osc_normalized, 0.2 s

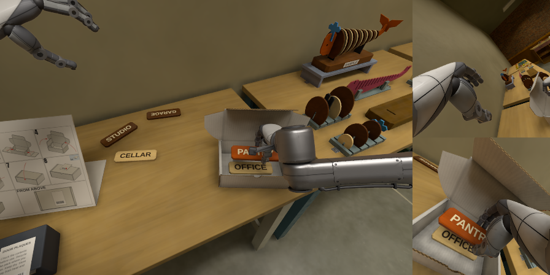R 596 -109 117, 14 1 -99, 98 11 14, 46, tips 12 13 134, 26 76 136, 7 76 135, -11 46 61. L 522 331 467, 52 -45 -73, -56 47 -69, 75, tips 11 -6 134, 25 -96 135, 7 -96 135, -11 -97 131. Base. Head 8 46. Camera 135 13 638, 68 10 -72, 14 -99 0

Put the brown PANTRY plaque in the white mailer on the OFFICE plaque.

[0.004, -0.002, -0.152, 0.001, 0.072, 0.000, 0.39, 0.000, 0.000, 0.000, 0.000, 0.000, 0.000, 0.000, 0.000, 0.000, 0.000, 0.000, 0.000, 0.000, 0.000, 0.000, 0.000, 0.000, 0.000, -0.44, 0.000, 0.000, 0.000, 0.000, 0.000, 0.000, 0.000, 0.000, 0.000, 0.000, 0.000, 0.000, 0.000, 0.000, 0.000, 0.000, 0.000]
